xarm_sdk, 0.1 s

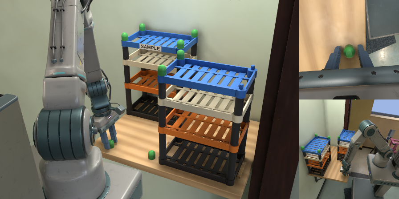R 399 107 779, -2 -17 -98, -99 10 1, 37. Base. Camera -438 -396 1473, 81 33 -47, 37 -93 -3
arm.set_servo_cartesian([399.0, 106.5, 778.8, 179.6, -10.0, -95.7])
arm.set_gripper_position(284)
base.move(0.0, 0.0, 0.0)

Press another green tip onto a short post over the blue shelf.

arm.set_servo_cartesian([398.9, 106.4, 777.6, 179.7, -10.0, -95.7])
